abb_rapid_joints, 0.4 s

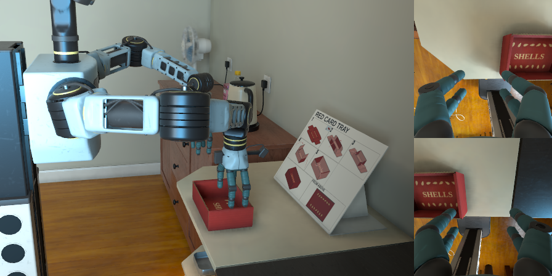R joints 102 47 -110 107 -84 74 -32, 460 -168 155, 1 6 -100, -1 -100 -6, 90, tips 19 -53 131, 19 53 131, -19 53 131, -19 -54 131. L joints 107 51 -116 108 -83 72 -36, 461 198 155, 1 -5 -100, 0 -100 5, 61, tips 18 39 131, 19 -38 131, -19 -38 131, -19 39 131. Torso joints 672. Base. Camera 121 -1181 658, 24 92 -31, 97 -25 3
T_ROB_R: MoveAbsJ [101.8,47.0,-110.0,107.3,-84.5,73.5,-31.6], vmax, fine, tool0;
T_ROB_R: g_MoveTo 90.2;
T_ROB_R: Set_thumb [18.7,-53.4,131.2];
T_ROB_R: Set_index [18.6,52.9,131.0];
T_ROB_R: Set_middle [-18.6,52.8,130.9];
T_ROB_R: Set_ring [-18.6,-53.9,130.9];
T_ROB_L: MoveAbsJ [106.5,50.5,-115.7,107.8,-82.7,71.8,-36.2], vmax, fine, tool0;
T_ROB_L: g_MoveTo 61.0;
T_ROB_L: Set_thumb [18.4,38.9,130.9];
T_ROB_L: Set_index [18.6,-38.3,130.8];
T_ROB_L: Set_middle [-18.6,-38.5,131.3];
T_ROB_L: Set_ring [-18.6,39.1,131.3];
Set_torso [672.3];
Set_base [0.0,0.0,0.0];

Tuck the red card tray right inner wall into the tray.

T_ROB_R: MoveAbsJ [104.9,56.1,-108.6,111.9,-81.7,77.3,-36.2], vmax, fine, tool0;
T_ROB_R: g_MoveTo 90.4;
T_ROB_R: Set_thumb [18.7,-53.7,131.4];
T_ROB_R: Set_index [18.6,53.4,130.9];
T_ROB_R: Set_middle [-18.6,53.2,130.8];
T_ROB_R: Set_ring [-18.6,-53.6,131.1];
T_ROB_L: MoveAbsJ [110.0,59.9,-114.4,111.5,-80.1,76.1,-41.7], vmax, fine, tool0;
T_ROB_L: g_MoveTo 61.4;
T_ROB_L: Set_thumb [18.4,39.1,131.2];
T_ROB_L: Set_index [18.6,-38.7,130.8];
T_ROB_L: Set_middle [-18.6,-38.5,130.9];
T_ROB_L: Set_ring [-18.6,39.4,131.2];
Set_base [0.0,0.1,0.0];
